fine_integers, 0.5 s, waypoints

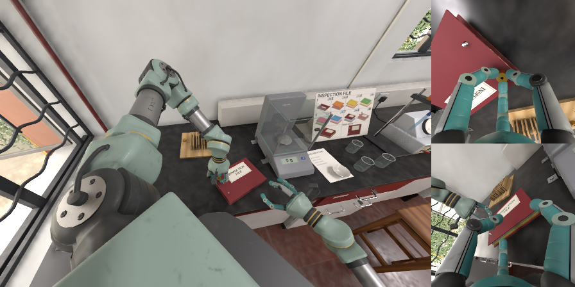R 466 89 979, 20 97 -15, 16 -19 -97, 69, tips 0 -8 147, 53 28 147, -51 30 147. L 365 299 922, 0 0 -100, -87 50 0, 15, tips 0 14 146, 15 -8 146, -12 -8 146. Base. Head 43 45. Camera 86 57 1530, 51 48 -71, 68 -73 0
46553,8867,97893,-17346,113,-2949,6919,0,-798,14679,5345,2823,14659,-5124,2995,14693,36497,29938,92154,-15708,27204,-3,1474,0,1422,14620,1508,-843,14604,-1240,-772,14566,0,0,0,7503,7871

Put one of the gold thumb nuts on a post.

46533,8838,97908,-17348,112,-2952,6915,0,-799,14708,5327,2782,14662,-5143,3030,14691,36436,29726,92094,-20209,23989,40,2324,0,1959,14691,1936,-1069,14637,-1713,-1002,14615,-1,10,-5,7501,7871
